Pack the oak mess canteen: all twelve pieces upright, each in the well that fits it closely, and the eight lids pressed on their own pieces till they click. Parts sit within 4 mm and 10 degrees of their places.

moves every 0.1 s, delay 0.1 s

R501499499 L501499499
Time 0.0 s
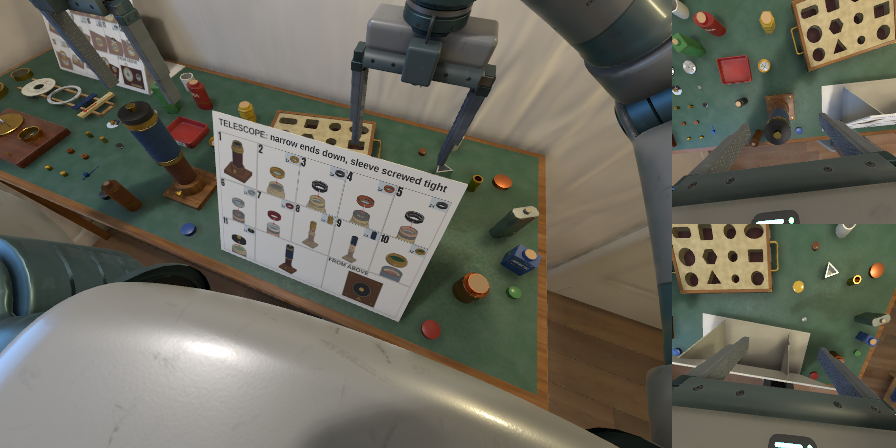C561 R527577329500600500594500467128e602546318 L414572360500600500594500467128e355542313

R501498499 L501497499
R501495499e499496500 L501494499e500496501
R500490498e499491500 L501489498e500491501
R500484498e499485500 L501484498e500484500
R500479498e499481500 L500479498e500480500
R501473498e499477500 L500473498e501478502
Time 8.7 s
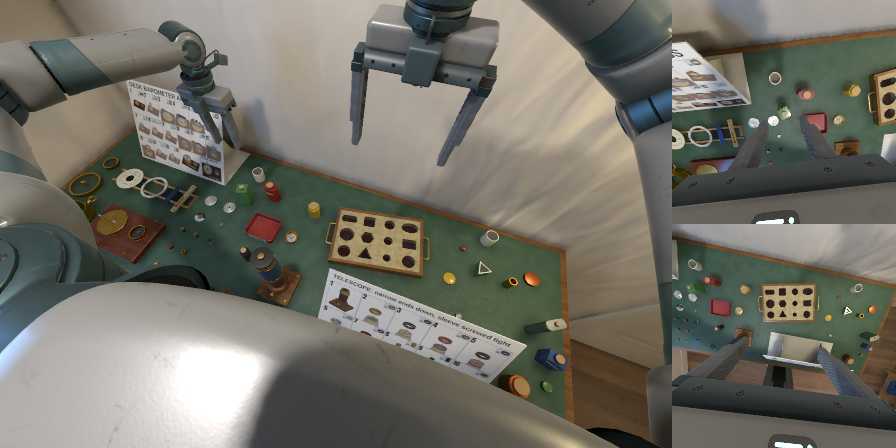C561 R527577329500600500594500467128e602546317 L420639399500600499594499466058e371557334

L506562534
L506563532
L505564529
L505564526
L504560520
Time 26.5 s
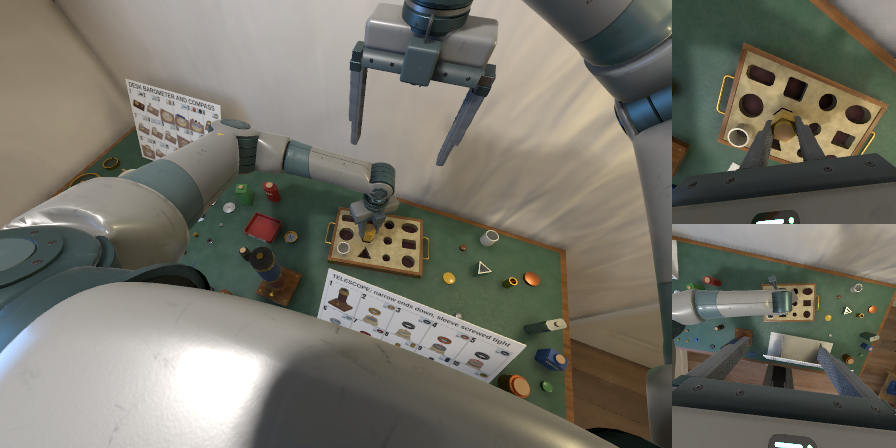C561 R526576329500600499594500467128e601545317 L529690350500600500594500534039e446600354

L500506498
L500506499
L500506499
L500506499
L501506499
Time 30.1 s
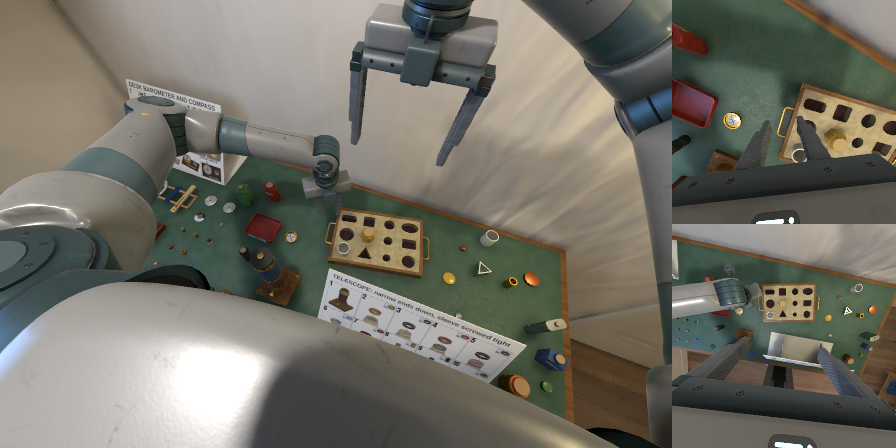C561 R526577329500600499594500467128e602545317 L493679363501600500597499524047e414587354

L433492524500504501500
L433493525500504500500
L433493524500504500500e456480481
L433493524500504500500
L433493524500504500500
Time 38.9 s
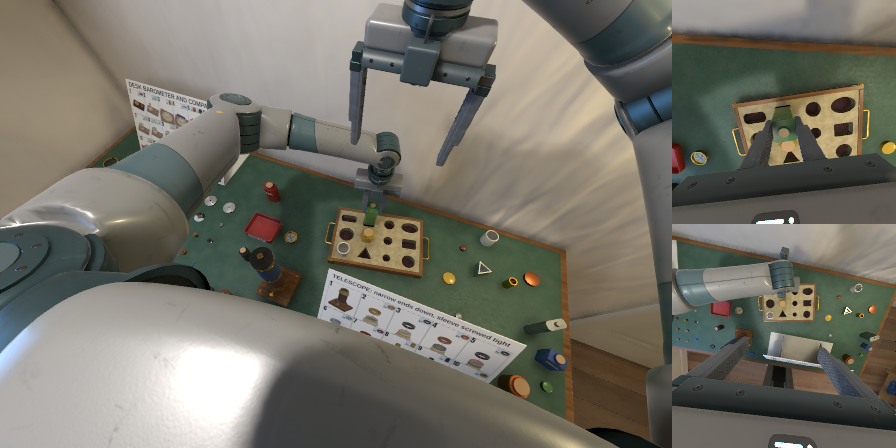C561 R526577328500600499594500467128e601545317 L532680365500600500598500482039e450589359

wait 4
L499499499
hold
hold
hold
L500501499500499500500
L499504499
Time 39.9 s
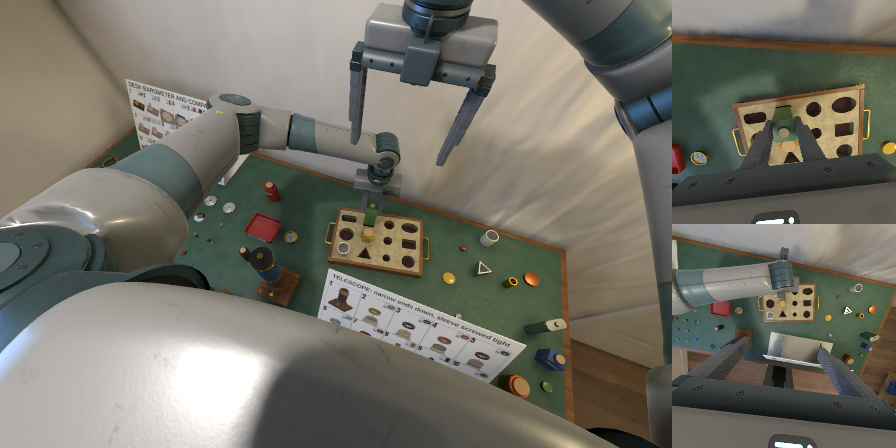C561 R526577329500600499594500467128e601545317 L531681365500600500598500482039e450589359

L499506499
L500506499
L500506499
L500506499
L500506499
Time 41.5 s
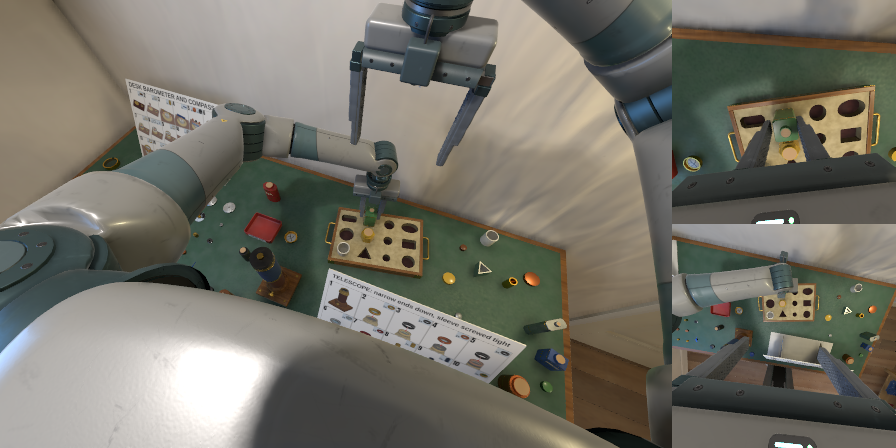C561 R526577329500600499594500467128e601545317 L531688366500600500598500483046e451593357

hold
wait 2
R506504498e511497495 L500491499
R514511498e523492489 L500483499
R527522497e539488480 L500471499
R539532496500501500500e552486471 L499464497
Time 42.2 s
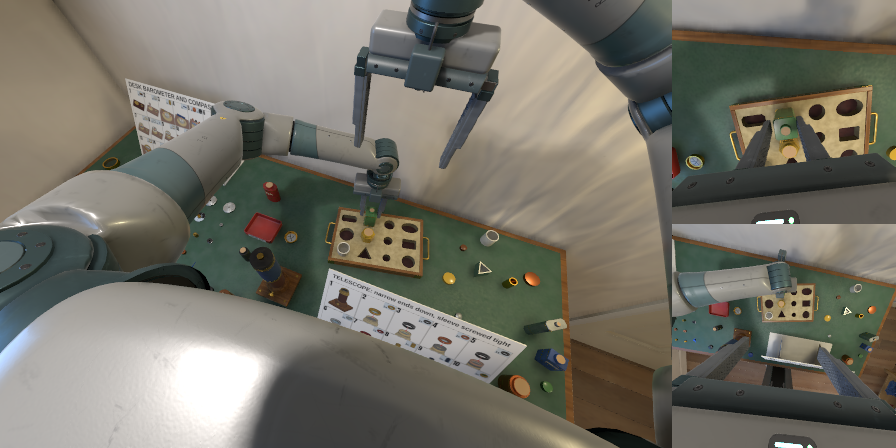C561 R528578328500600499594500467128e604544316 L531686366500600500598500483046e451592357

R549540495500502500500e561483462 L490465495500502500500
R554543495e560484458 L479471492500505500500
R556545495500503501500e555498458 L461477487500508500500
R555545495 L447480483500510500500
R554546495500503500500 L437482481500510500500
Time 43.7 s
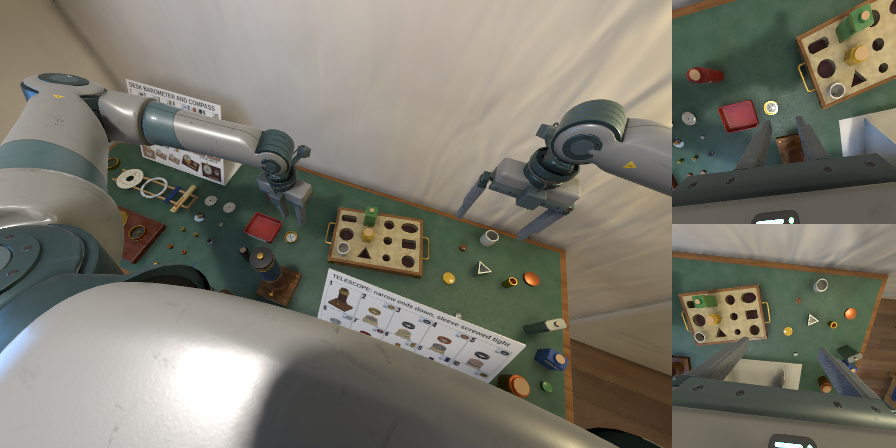C561 R592633325499600499591500458128e655561268 L471663347500600501589500455046e389572346

R556546495501503500500 L432503478499508501500
R555546496501503500500 L432509478499509501500
R554545496 L434515479500509501500
R550541496501502499500 L439525481500510500500
R543535496 L446534483500510500500
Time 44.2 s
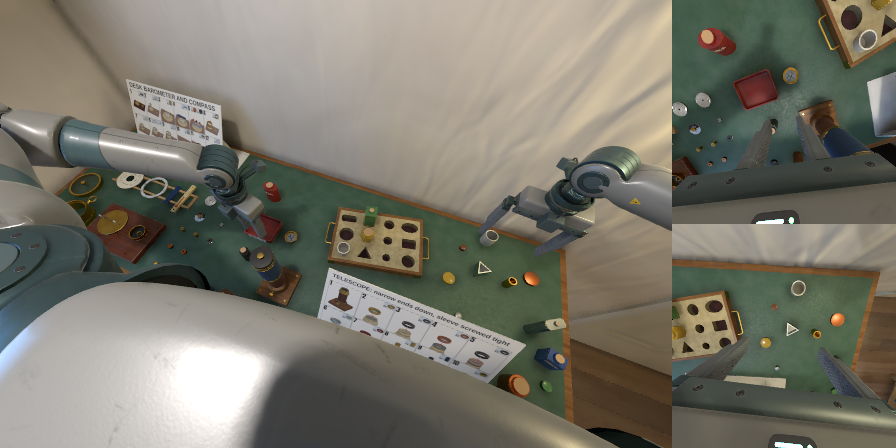C561 R617655324499600499589501454128e660569253 L440667338500600500583500444046e365566326

R532526497 L460541487500508500500
R522518498 L474542491500506501500
R512510499 L487535495
R506504500 L495525497e507509508
L498514499e505504507
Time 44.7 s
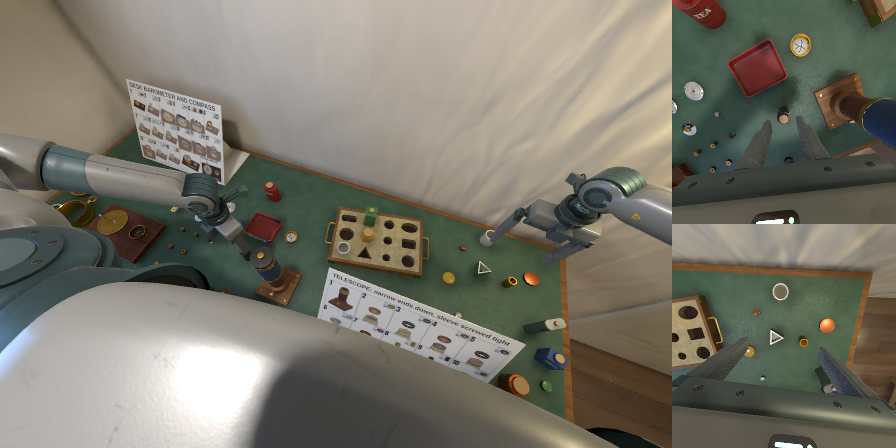C561 R629664324499600500589501453128e661572248 L427682334500600500577500436046e358567317

L500506499
hold
L500500499
hold
hold
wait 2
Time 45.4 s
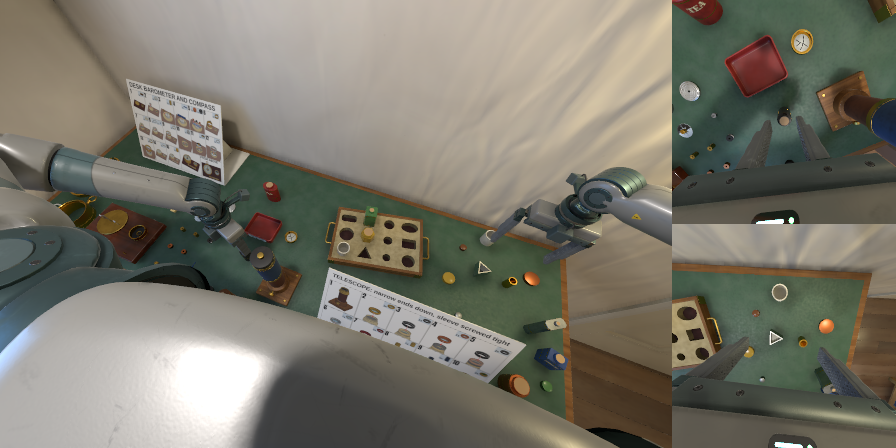C561 R629664324500600500589500453128e661572248 L427685334500600500577500436046e359568319

R499498498
hold
hold
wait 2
L500503499
L501508498
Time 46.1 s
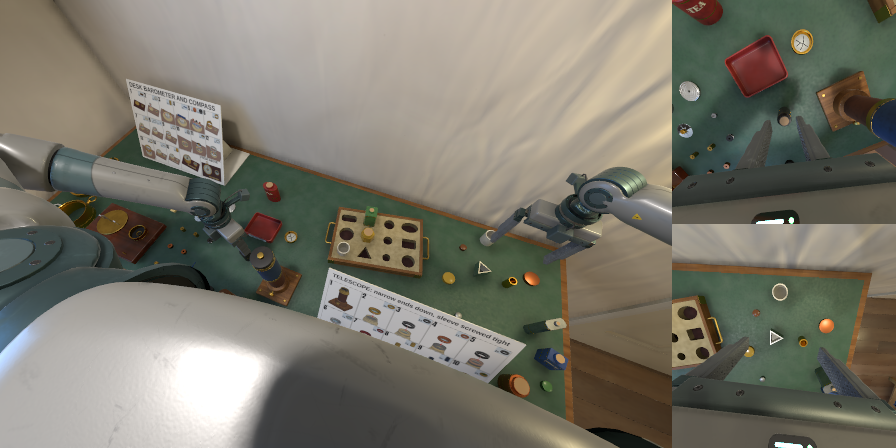C561 R629664323500600500589500453128e661572248 L427685334500600500577500436046e359568319

L501515498
L501519498
L500520499
L500518499
L500513499
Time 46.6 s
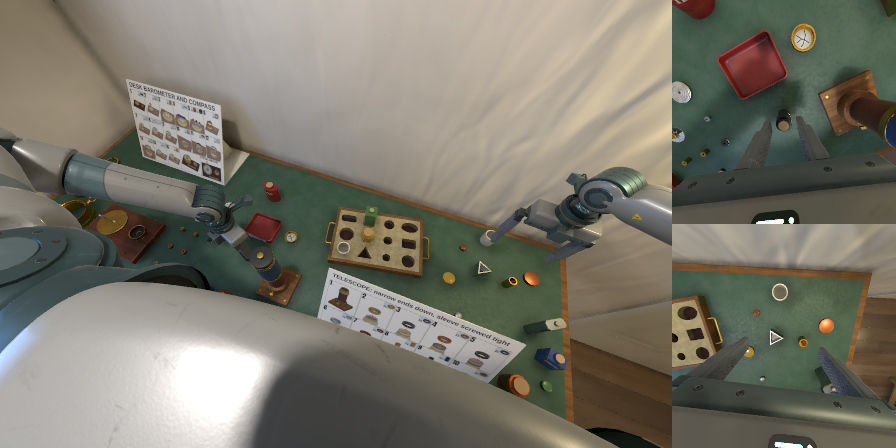C561 R629664323500600500588500453128e661572248 L427692334500600500577500436046e361571321

L500508499
hold
L500501499
hold
L500500499500500500460
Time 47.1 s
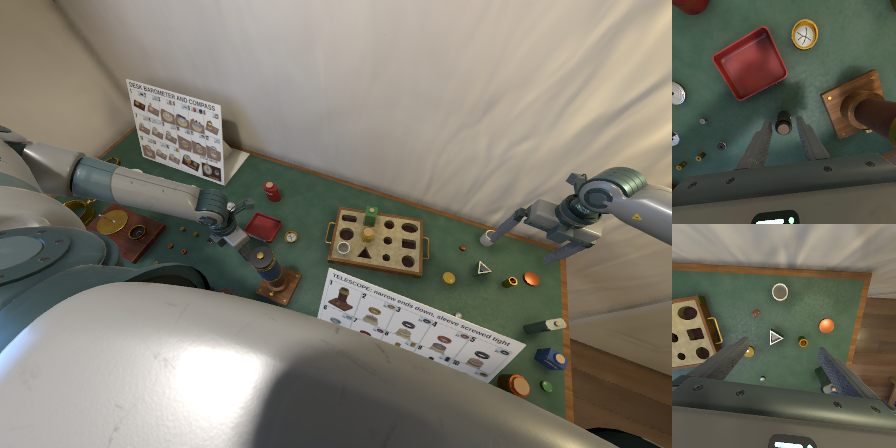C561 R629664323500600500589500453128e661572248 L427695334500600500577500436046e363573322

L500499499500500500460
L500499499500500500460
hold
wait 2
L500492499
L500482499
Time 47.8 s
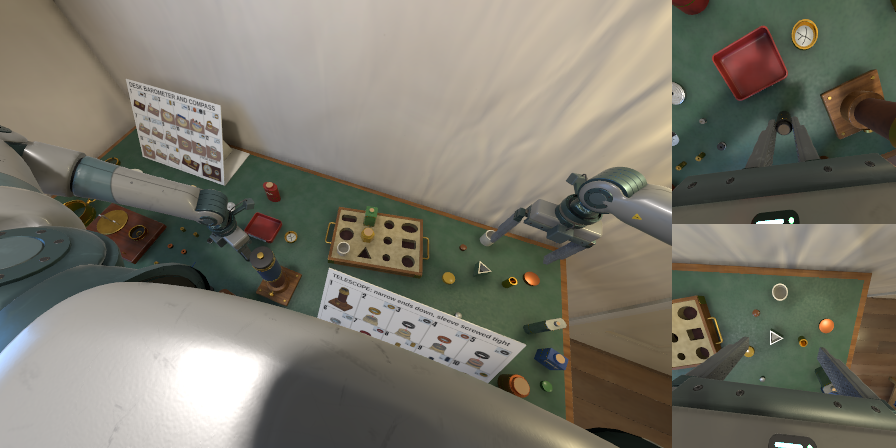C561 R629664323500600500588500453128e661572248 L427695334500600500577500436029e363573322

L500465500
L502451500
L511442500
L523440501
L538446502500500500500e512491519
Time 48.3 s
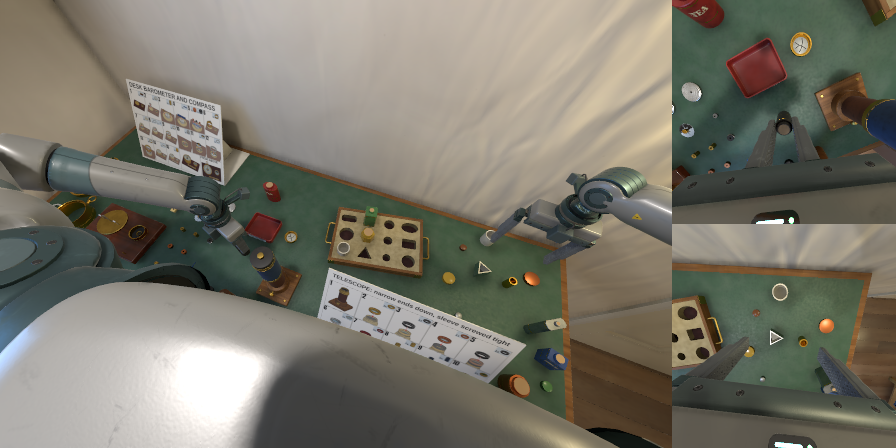C561 R629664323500600500589500453128e661572248 L427683334500600500577500436029e359567318

L550454504
L560463506
L565471506
L568478506
L569483506
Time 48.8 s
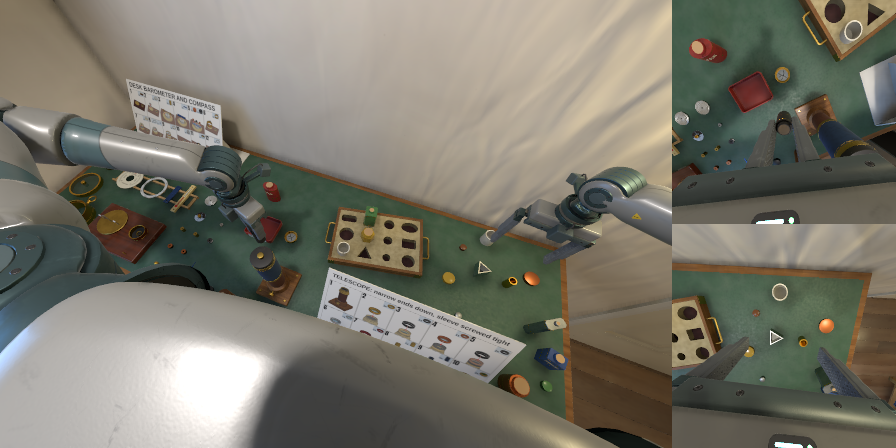C561 R629664324500600500588500453128e661572248 L445663336500600500577500436029e368566330

R500499498 L569488505e566511550
L570492506e569511546
L571495506e571509542
L571498506500500499500
L571500506
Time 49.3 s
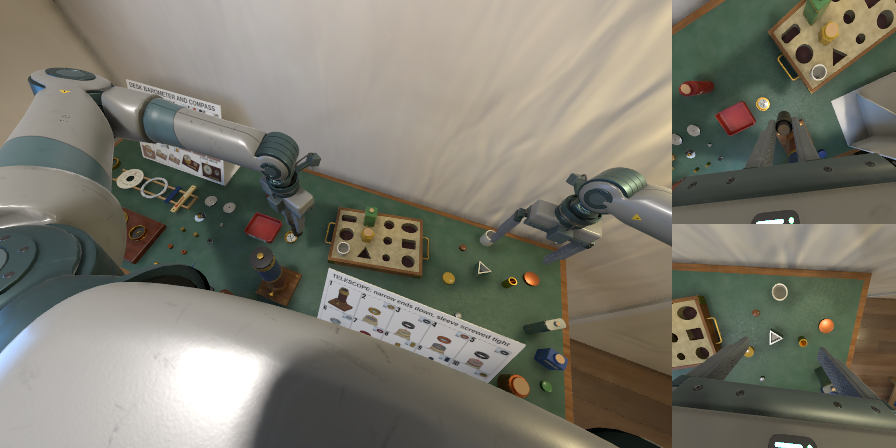C561 R629664323500600500588500453128e661572248 L476658339499600500577500436029e395571350

L570503506
L570506506
L570508506
L569512506e571512510
L568515506
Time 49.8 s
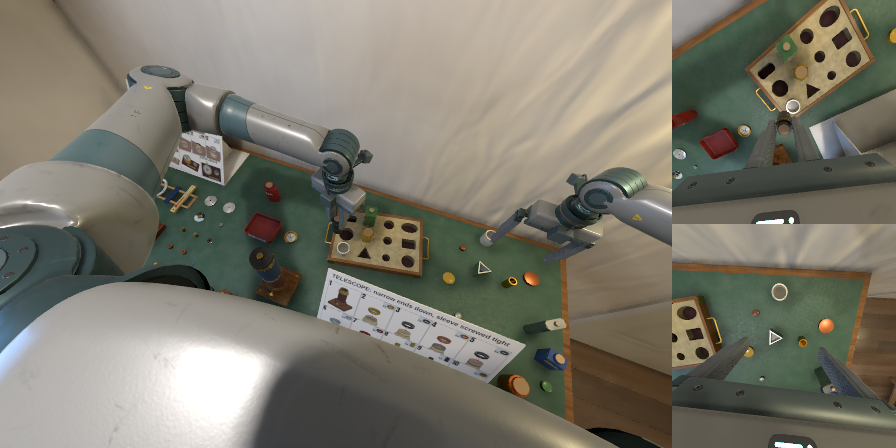C561 R628664323500600500588500453128e661572248 L505660342499600499577500436029e424577360

L567519506
L565523506
L561530506
L556536505
L542540504e545523487
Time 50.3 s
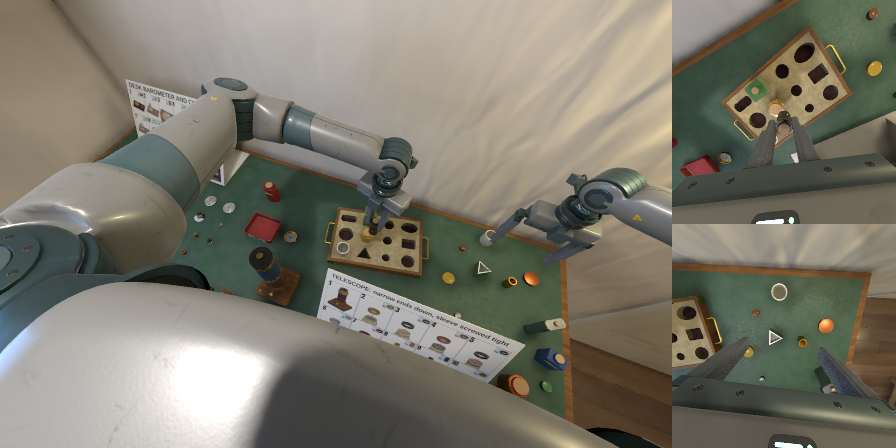C561 R628664323500600500588500453128e660572248 L533668345499600499577500436029e452583361

L529540503
L514534502
L505525501
L500514500
L499507500
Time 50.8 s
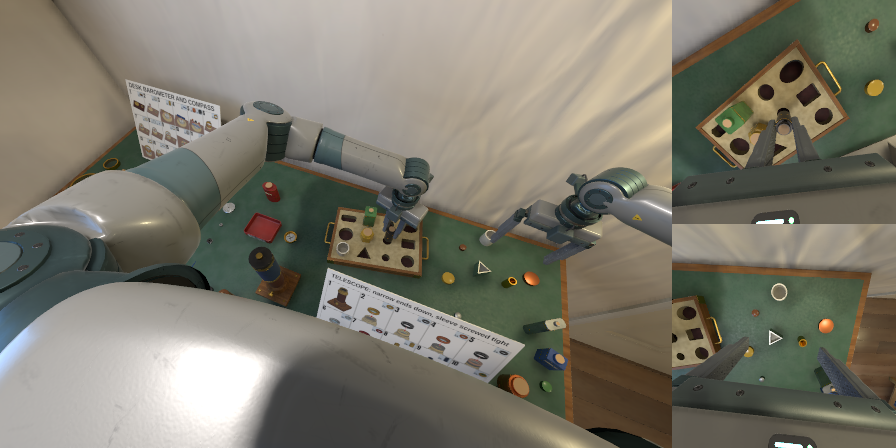C561 R628664323499600500588500453128e660572248 L545683346500600499577500436029e464592356

hold
hold
hold
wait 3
L497499500
hold
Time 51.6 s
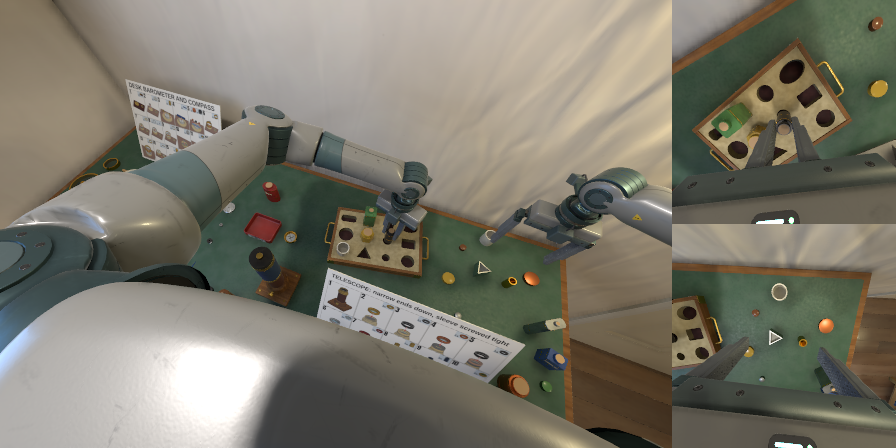C561 R628664323499600500588500453128e660572248 L546685347500600500577500436029e464593356

hold
hold
hold
L499501499
L498504500
L498506500
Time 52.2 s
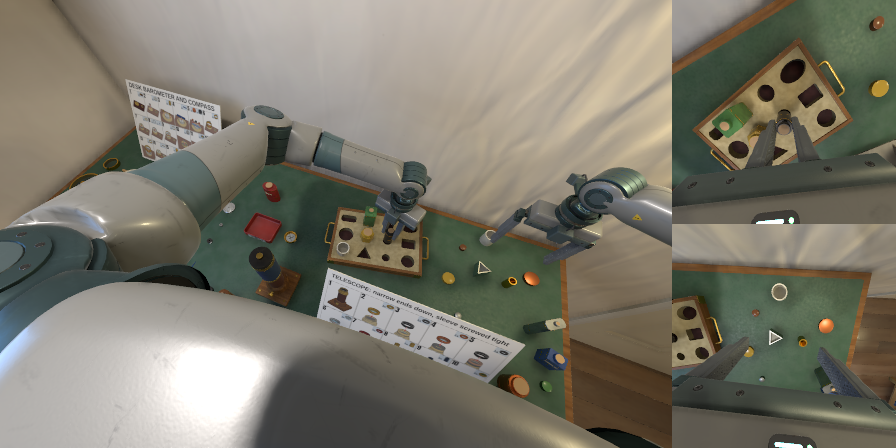C561 R628664323499600500589500453128e660572248 L545686347500600500577500436029e464593356

L498506500
L498506499
L499506499
L498507500
L498506500
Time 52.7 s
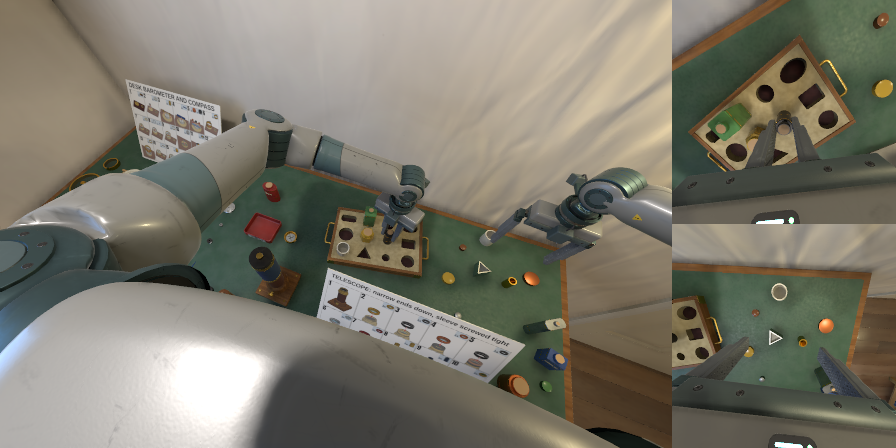C561 R628664323499600500589500453128e660572248 L545689347500600500577499436029e464595355

L498504500
hold
hold
hold
L498503499
L498506499500500501510
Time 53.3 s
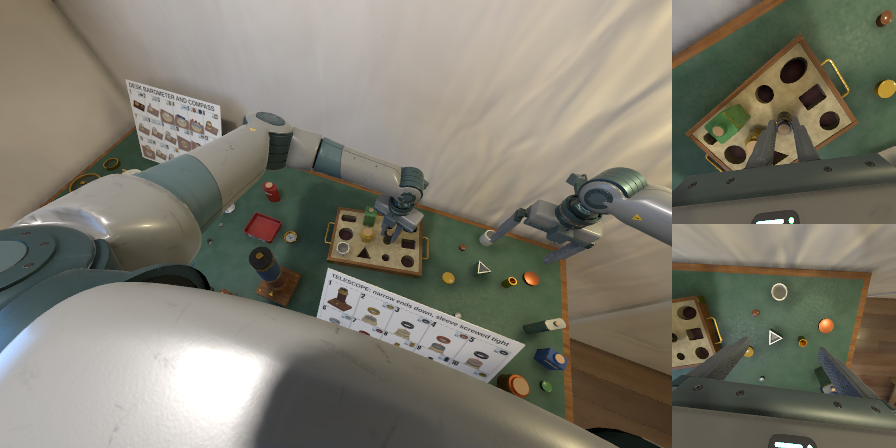C561 R628664323499600500589501453128e660572248 L545690347501600500577499436029e464596355

L498506499500500501508
hold
hold
hold
hold
hold
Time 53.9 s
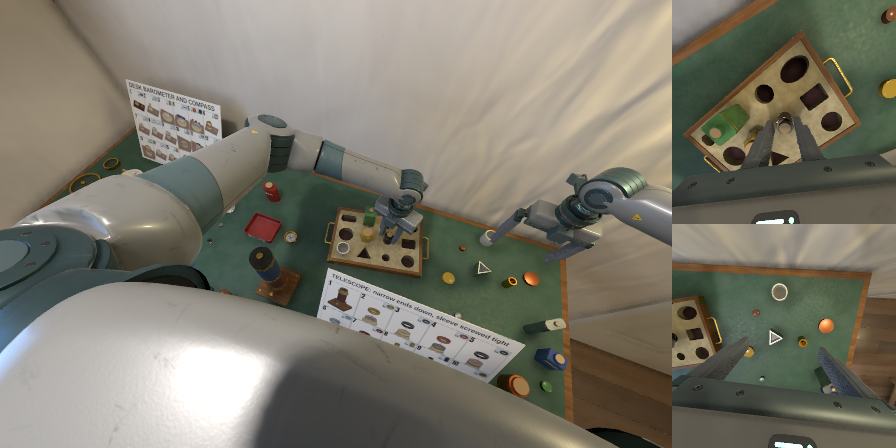C561 R628664323499600500589500453128e660572248 L545692347500600500577500436037e465597354

L499492500
L499482500
L496465502501502499500e495478511
L490451504500505500500
L479444509500511500500
L467446513500517500500
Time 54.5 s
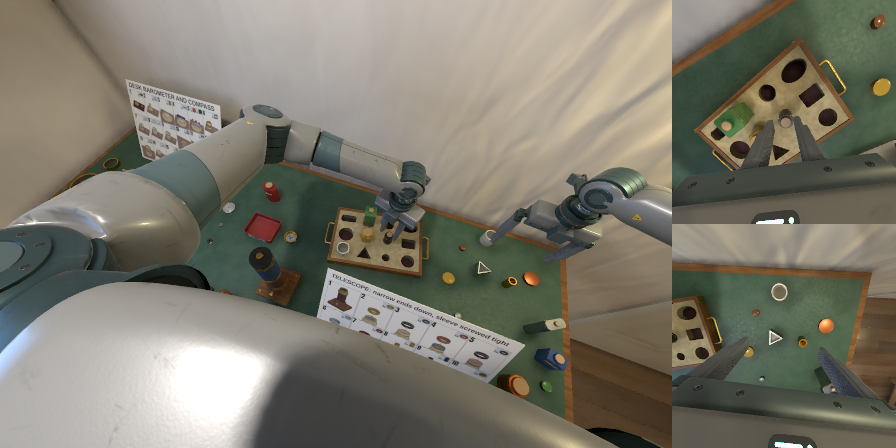C561 R628664323499600500589501453128e660572248 L544683347500600500575500434037e463591357

L455454520500521500500
L446463524500523500500
L439474527499522501500
L436482529499521501500e441475504
L435489530499520501500e440480499
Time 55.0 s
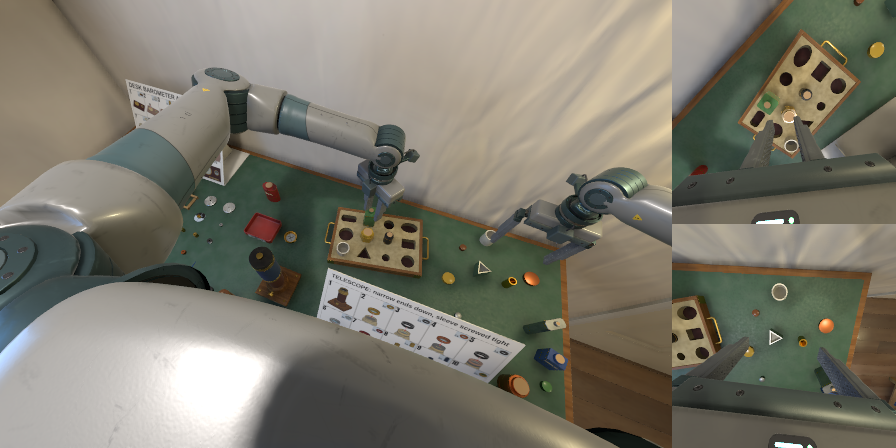C561 R628664323499600500589501453128e660572248 L527665356500600501555500416037e444578363

L434494531500519500517e442481496
L434499530500518500500
L433502530500518500500
L433505530500518500500
L434507530500517500500
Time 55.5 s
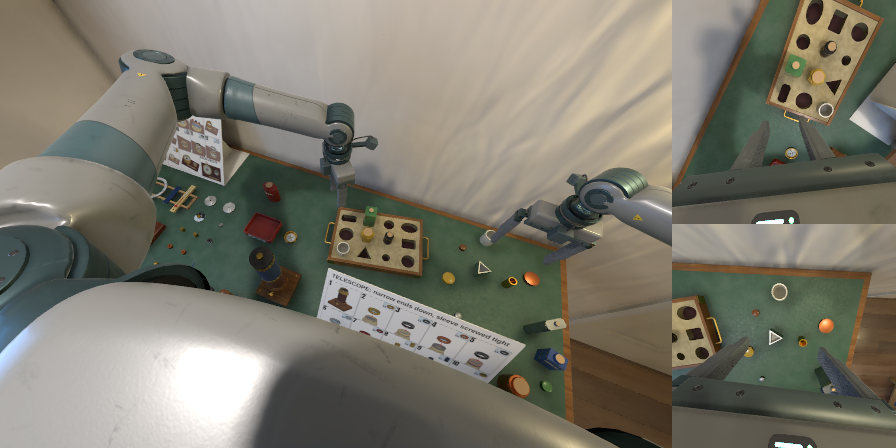C561 R628664323499600500589500453128e661572247 L500663368500600500530500404054e419570361

L434510530500517501500
L434511530500517501500e458494483
L435513530501518500500e462494483
L435514530501519500500
L436515529501520500500
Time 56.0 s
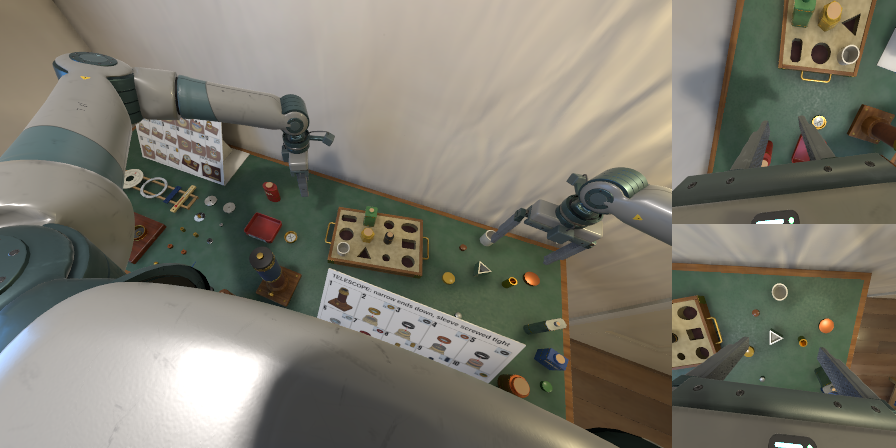C561 R628664323500600500588500453128e661572247 L473667381500600499505499400054e399568353

L437517528500521500500
L441517526500523500500
L447516524501523500500
L457514520501521500500e491502494
L468514514501517501500
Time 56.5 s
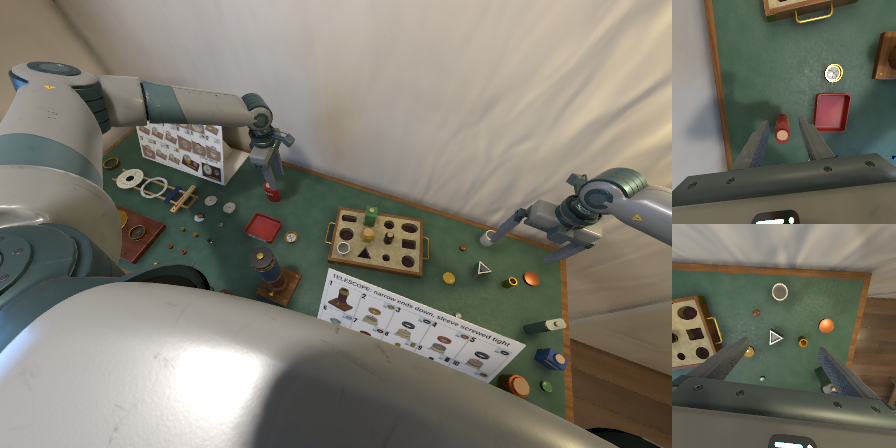C561 R629664323500600500589500453128e661572248 L449674393501600499475499403054e388568347

L481513508501511501500
L491513504
L497510501
L499506500
hold
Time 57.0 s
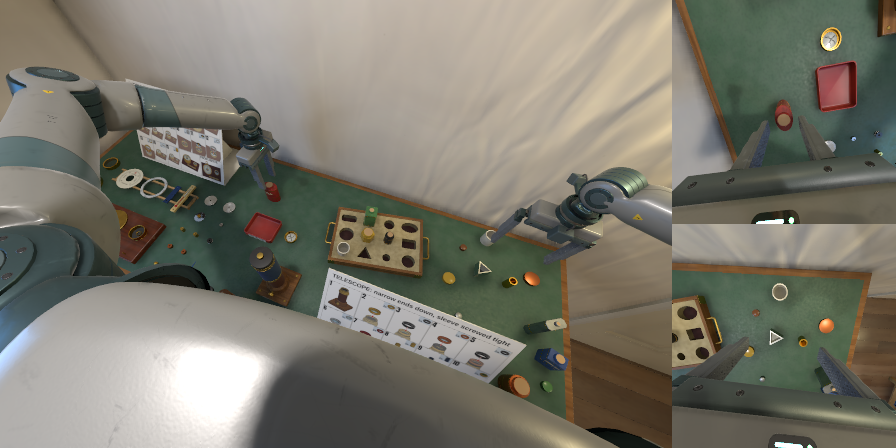C561 R629664323500600500589500453128e661572248 L440680397500600500460500408054e387569346

hold
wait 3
L501499499
hold
hold
L501504498
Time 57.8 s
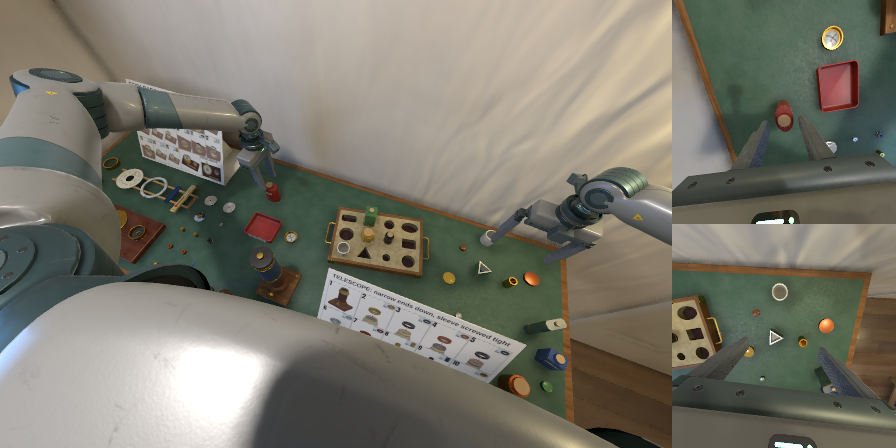C561 R629664323500600500588500453128e661572247 L440681397500600500460500408054e387570346

L501510497
L501519497
L501525498
L501526499
L500523499
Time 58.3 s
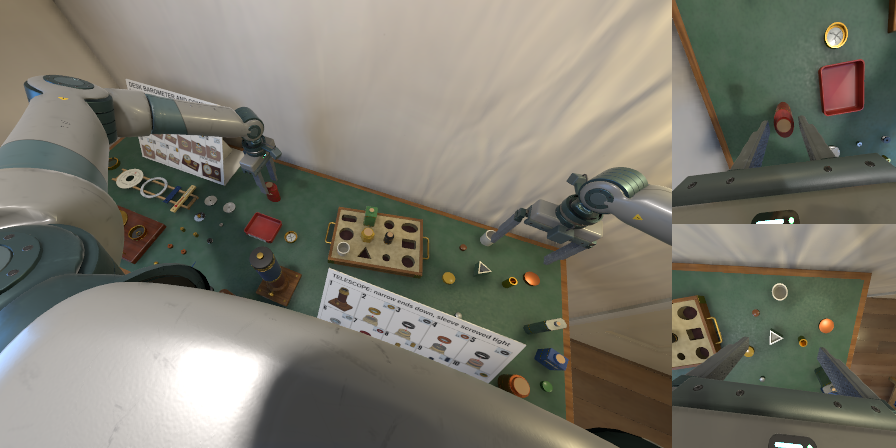C561 R629664323500600500589500453128e661572248 L441687397500600500460500408054e389573346

L500516499
L500510499
L500505499
hold
hold
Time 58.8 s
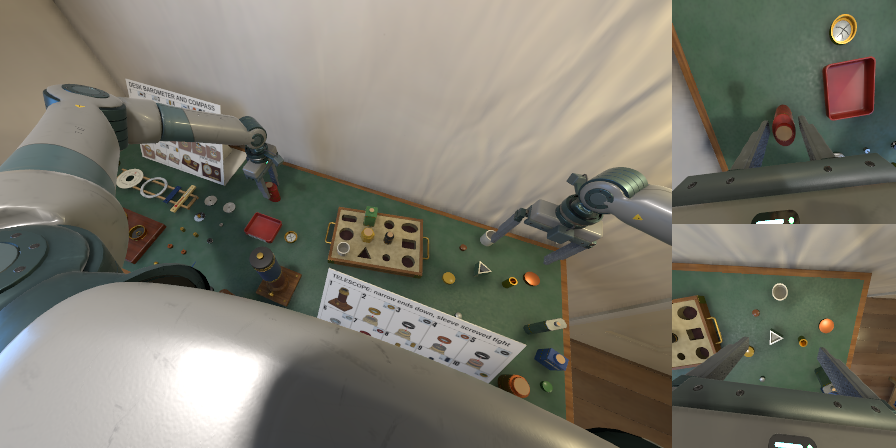C561 R628664323500600500589500453128e661572247 L441693396500600500460500408054e391577347

L500499499500500500460
L500499499500500500460
L500499499500500500460
L500499499500500500490
L500499499500500500490
L500499499500500500490
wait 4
L500491499
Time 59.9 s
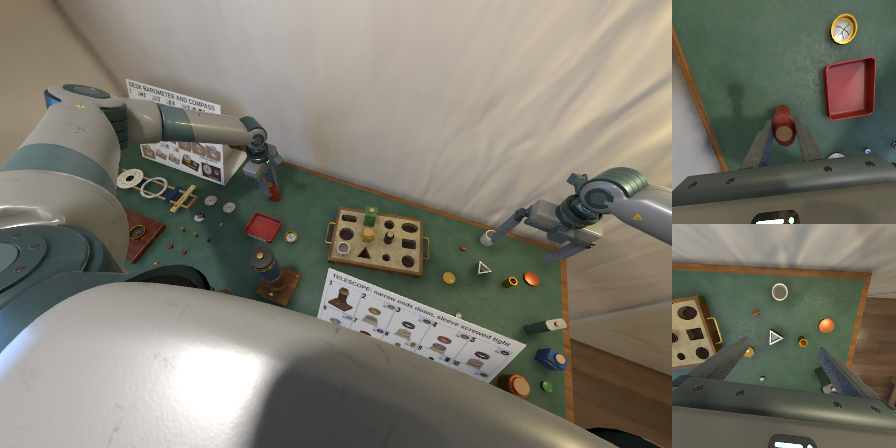C561 R628664323500600500589500453128e661572248 L441693396500600500460500408037e391577347

L500482499
L499470499e493483500
L501462498e492479500
L508461496
L520464493500498500500
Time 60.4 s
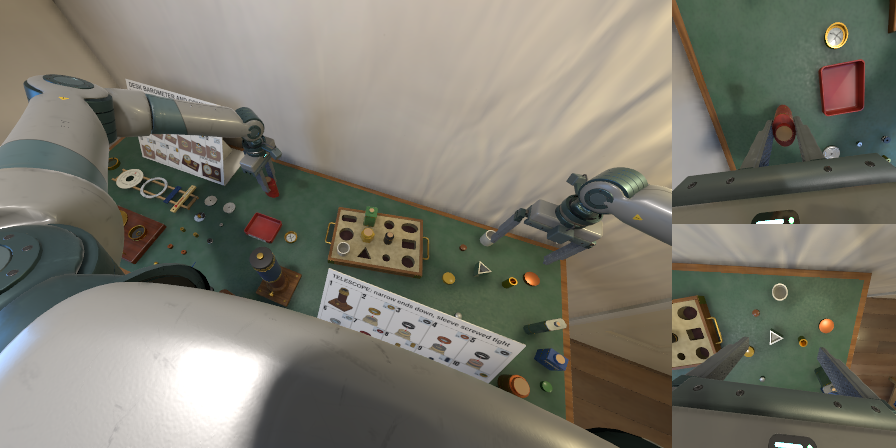C561 R629664323500600500588500453128e661572247 L441684396500600500460500408037e389573346

L536468489500497500500
L550470484500496500500
L560472481500496500500e527492518
L564474479499496500500
L566475479499497500500
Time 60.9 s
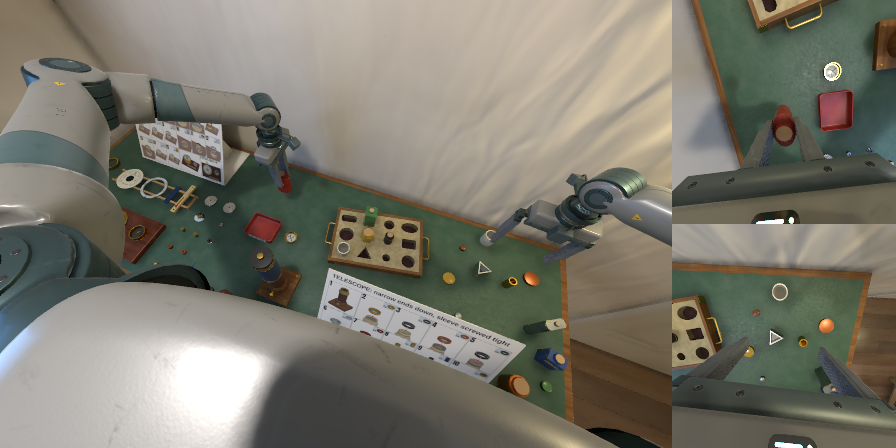C561 R629664323500600500589500453128e661572248 L458672391500600501464500407037e392568349

L566478479499497500500
L567480479500497499500
L567482478500497499500e549499520
L567484478500497500500e552498519
L568484478500497500500e556498518
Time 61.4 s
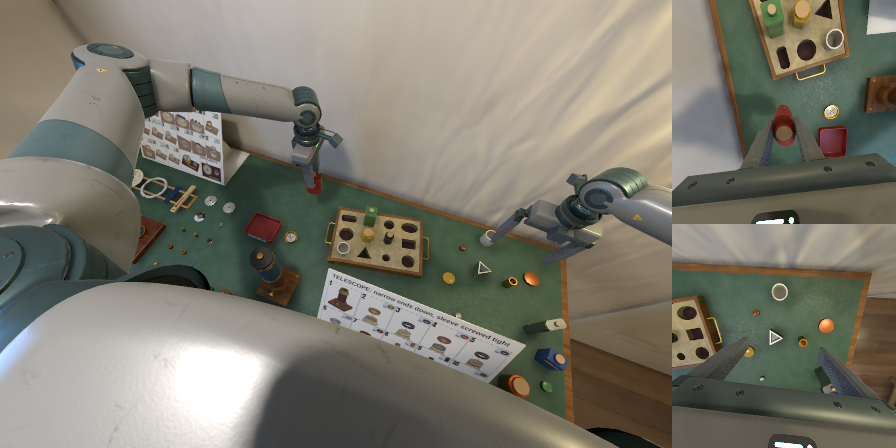C561 R628664323500600500588500453128e661572247 L486664383500600500468500405037e408566357

L569486478500497500500e557501515
L569488478500497499500e561501513
L569491478e563503510
L568493478500497499500
L568495478
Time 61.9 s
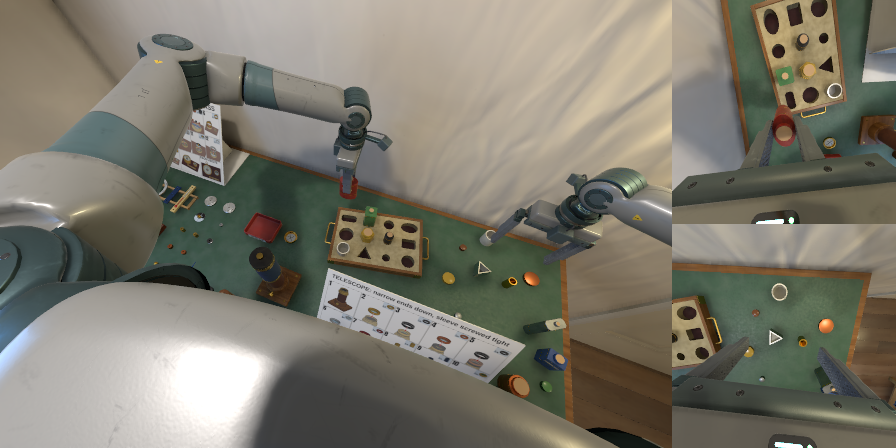C561 R628664323500600500589500453128e660572247 L514659375500600500472500404037e431566364

L568498478500497499500
L568502478500497500500
L568507479501496500500e570511492
L567513479501496499500e570514488
L564520480501496499500e568519483
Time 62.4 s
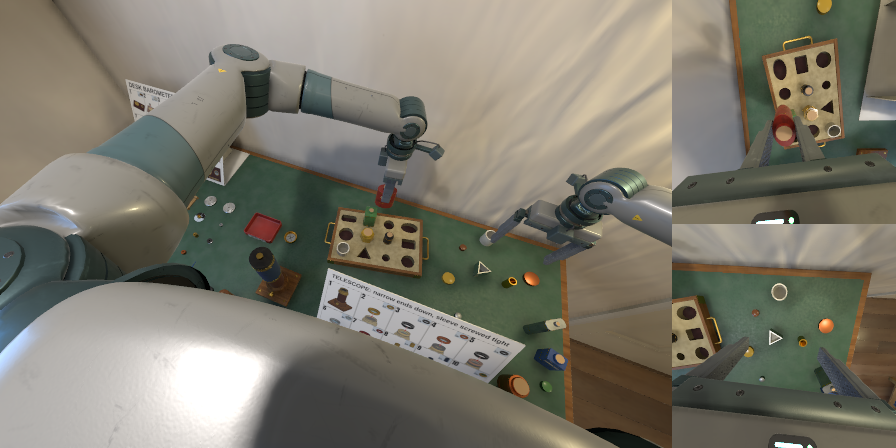C561 R628664323500600500589500453128e660572247 L543660366499600499477499403037e458570364

L558531481500496499500e562525479
L550540484500496499500
L535546488
L521545493
L509537496
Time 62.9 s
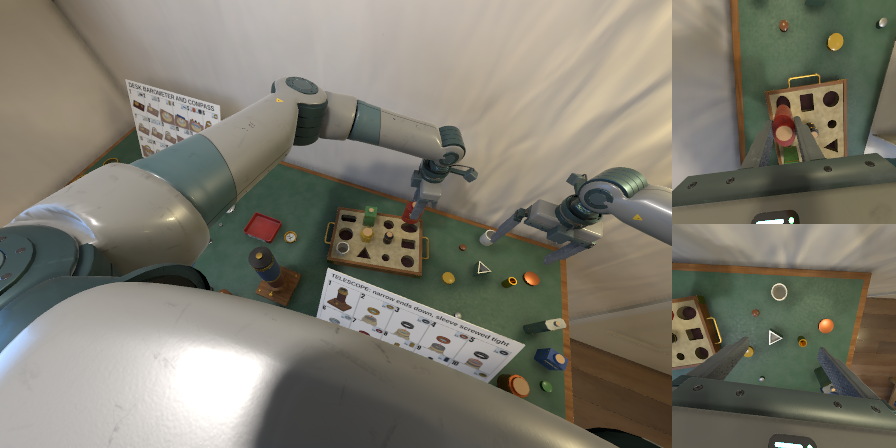C561 R628664323499600500588500453128e660572248 L563672360499600499482499402037e482579356

L502527499
L499515500
L498508499
hold
L499500499
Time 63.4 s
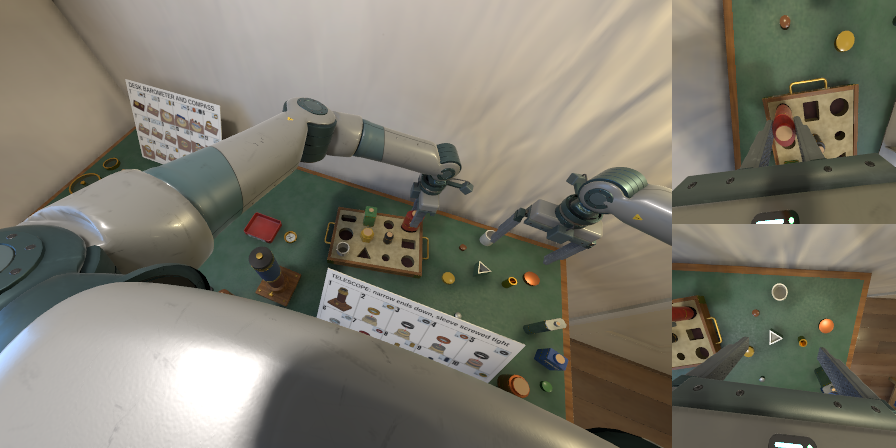C561 R628664323500600500589500453128e660572248 L566684359500600499482500402037e486586352

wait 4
L498498500
hold
hold
L498501499501499500500
L499503499
L499506499
L499506499500499500500
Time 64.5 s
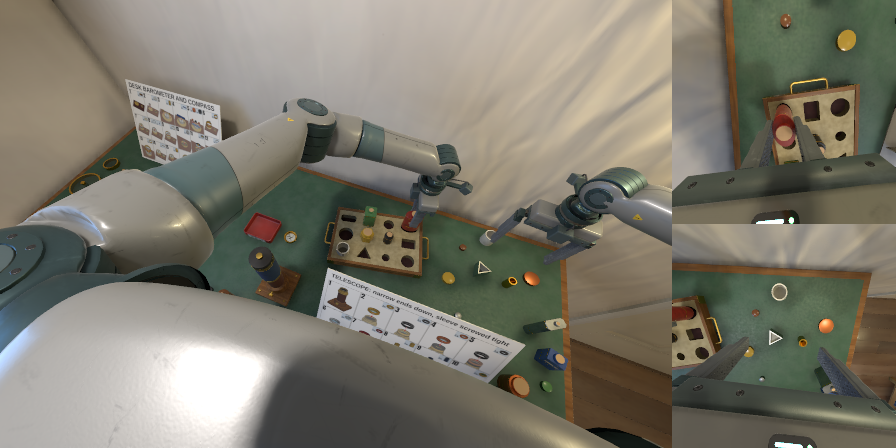C561 R628664323499600500589500453128e660572248 L566684359500600500482500402037e486587352

L499506499
L499506499
L499506499
L499506499
hold
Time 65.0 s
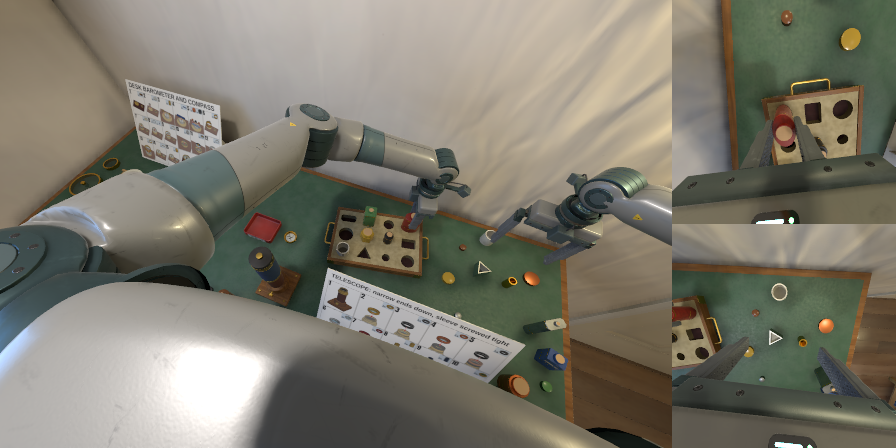C561 R628664323499600500588500453128e660572248 L566688359500600500483500401037e487589350

hold
hold
hold
L498502499
L498506499500500500510
L498506499500500500508
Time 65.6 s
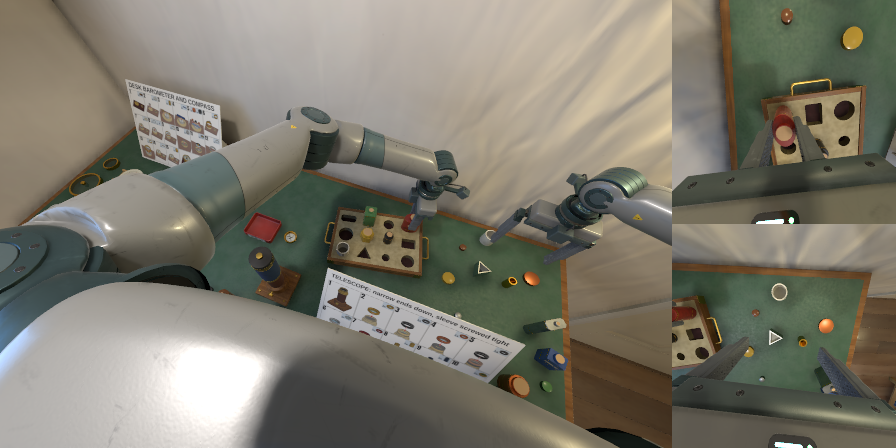C561 R628664323499600500589500453128e660572248 L566689359500600500483500401037e487590350

hold
hold
hold
hold
L499491500
L499483500e501488504
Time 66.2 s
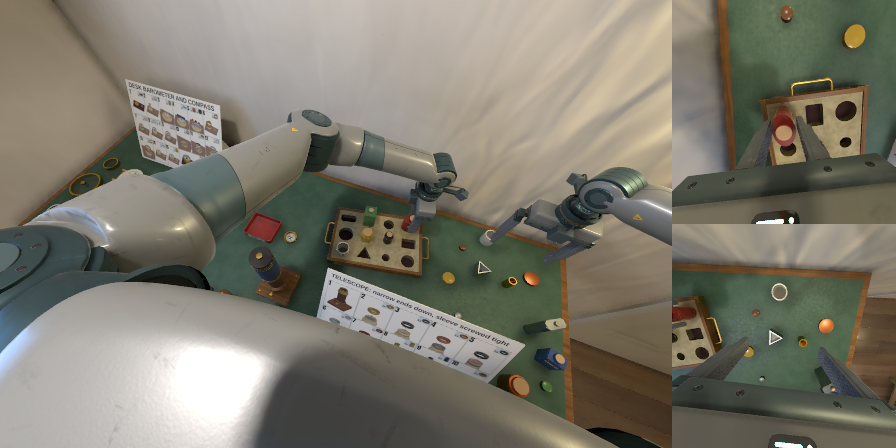C561 R628664323499600500589500453128e660572248 L566691359500600500483500401045e487591349

L499470500
L497464499
L488466501
L476474504
L458482509
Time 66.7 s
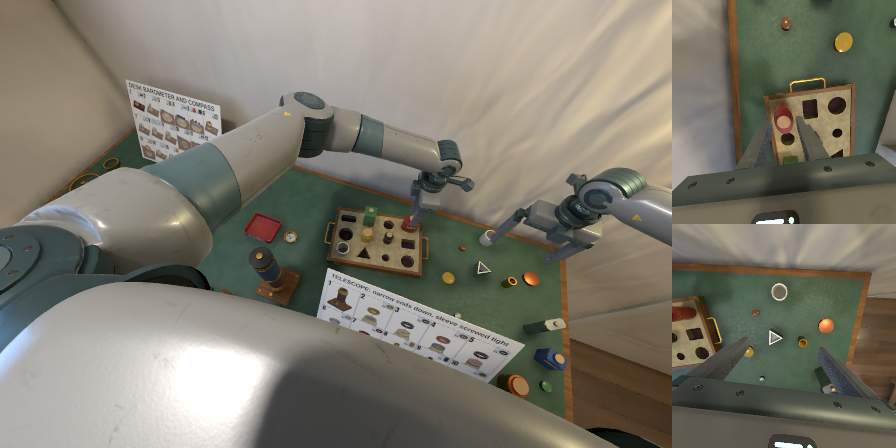C561 R628664323499600500589501453128e660572248 L565681359500600500483500401045e485584353

L445486512e449487520
L435487514e440488519
L431489514e438486517
L429489515
L429490515
